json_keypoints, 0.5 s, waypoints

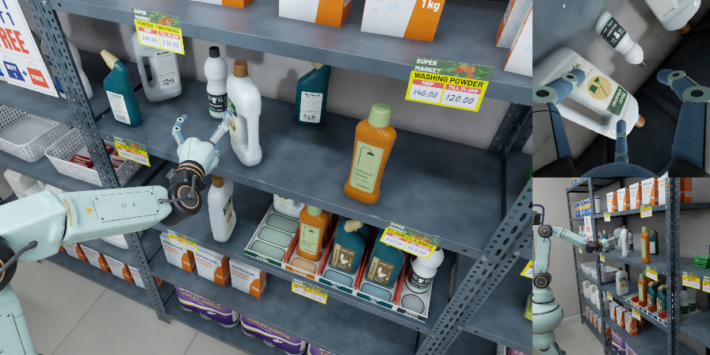R 601 -56 509, 96 27 1, -7 19 98, 112, tips 0 -64 146, 55 32 146, -55 32 147. Base. Camera -40 -498 1071, 66 30 -69, 41 -91 0
{"arm": {"points": [485.3, -88.1, 507.4, 605.4, -68.5, 444.6, 596.4, -43.4, 573.8], "thumb": [0.0, -64.0, 146.5], "index": [55.1, 31.8, 146.4], "middle": [-55.4, 32.3, 146.6]}, "base": [0.0, 0.0, 0.000]}

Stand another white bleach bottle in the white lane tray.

{"arm": {"points": [512.7, -12.7, 503.5, 632.7, 12.8, 442.7, 632.5, -32.1, 566.9], "thumb": [0.0, -64.3, 146.5], "index": [55.3, 31.8, 146.3], "middle": [-55.5, 32.4, 146.5]}, "base": [0.0, -0.1, 0.000]}
